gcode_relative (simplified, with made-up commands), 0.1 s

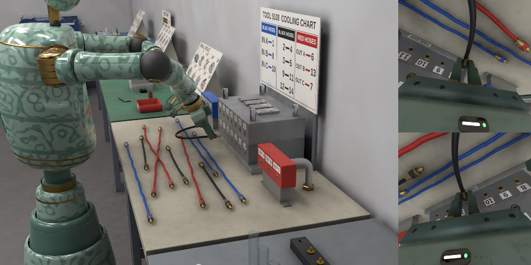R 554 -154 86, 46 5 -89, 18 97 15, 14. L 554 -3 82, 44 -6 -90, -18 97 -16, 14. Base. Camera 128 -1771 656, 22 92 -32, 97 -24 -4

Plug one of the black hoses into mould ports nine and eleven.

T1 G91 G1 X5.7 Y-1.3 Z-2.9 A0.7 B0.0 C3.1 S0.0
T2 G91 G1 X5.1 Y-14.4 Z-2.5 A-0.8 B-0.1 C-3.0 S0.1
